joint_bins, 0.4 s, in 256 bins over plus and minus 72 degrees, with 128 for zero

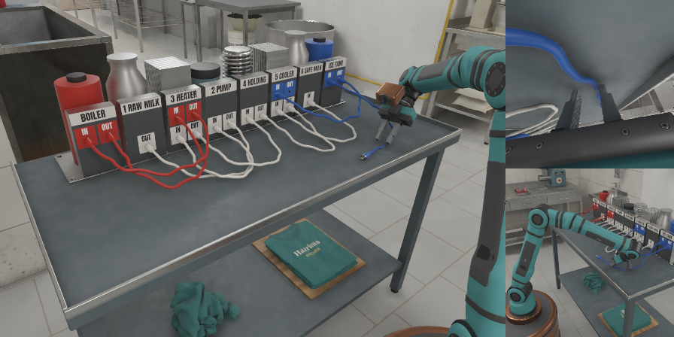R joints 15 17 95 28 100 -138, 700 -66 19, -36 57 -73, -86 -51 2, 28. Camera -304 639 568, 84 -21 -51, -23 -97 2

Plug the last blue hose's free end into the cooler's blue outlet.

126 123 128 131 131 133 66
